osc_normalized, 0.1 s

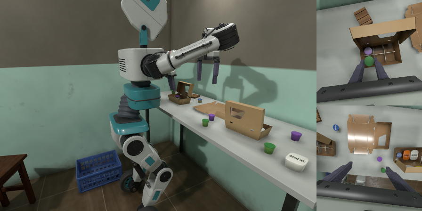R 398 -188 233, 0 0 -100, 0 -100 0, 128. L 391 207 100, 26 1 -97, 4 -100 0, 36. Base. Camera -257 -946 390, 38 87 -31, 91 -41 -1

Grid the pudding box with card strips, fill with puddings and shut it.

[0.000, 0.000, 0.000, 0.000, 0.000, 0.000, -1.00, -0.004, 0.001, -0.068, 0.000, 0.000, 0.000, 0.47, 0.000, 0.000, 0.000]
